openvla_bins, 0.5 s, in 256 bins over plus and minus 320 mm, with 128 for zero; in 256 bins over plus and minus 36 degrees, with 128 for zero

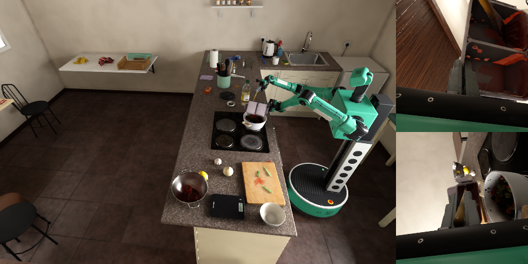R 545 -381 2005, -69 63 -35, 11 58 81, 8. L 570 -243 1862, -90 -9 -43, -20 96 21, 2. Base. Camera 1305, -3 -76 -65

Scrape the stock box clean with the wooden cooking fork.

130 119 128 162 138 115 1 128 128 128 128 128 128 0 128 128 128
